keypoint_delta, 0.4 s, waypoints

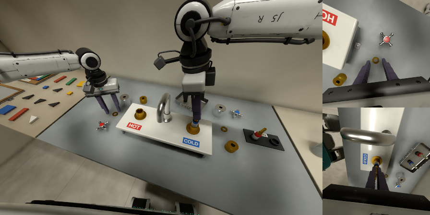R 123 284 237, 24 97 -8, 30 1 95, 7. L -248 410 370, 0 100 0, -97 0 -25, 45. Base. Camera 442, 0 73 69, 100 0 0

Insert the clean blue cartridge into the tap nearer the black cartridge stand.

R500522500502501506498501493 B500500500
